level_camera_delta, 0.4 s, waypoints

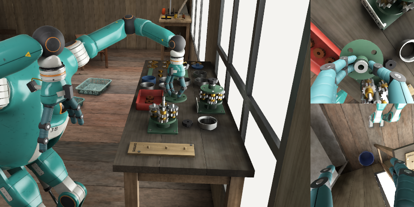R -241 386 685, 1 100 0, 33 -1 94, 126, tips 0 -75 146, 12 74 147, -12 74 147. L 99 525 1301, 0 100 0, 68 0 -73, 26, tips 0 21 144, 12 -21 146, -12 -22 146. Base. Camera 633, 0 41 91, 100 -1 0

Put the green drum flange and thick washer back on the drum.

R500500500 L476427446500426501484t500476490i500518494m500521493 B500500500
